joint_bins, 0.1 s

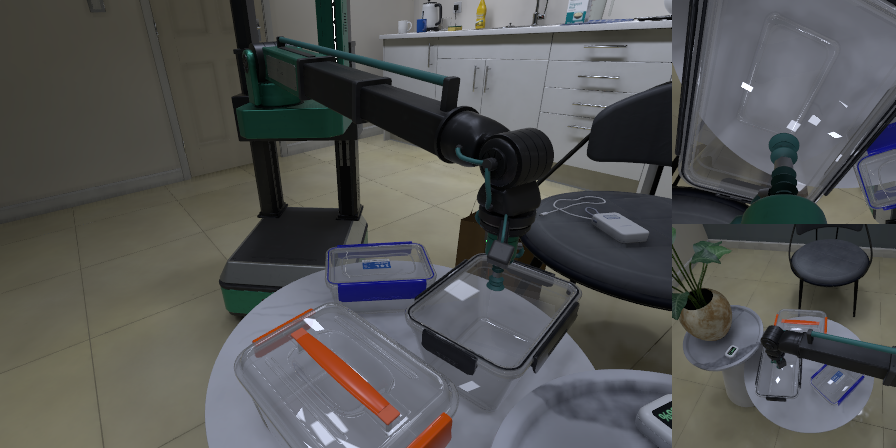R joints -37 85 245 218 0 -85 37, 800 565 145, 0 0 -100, 0 -100 0, 40. Torso joints 383. Camera 1295 444 491, -87 -20 -44, -19 98 -6

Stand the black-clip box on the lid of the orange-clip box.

128 127 129 129 128 129 128 0 128
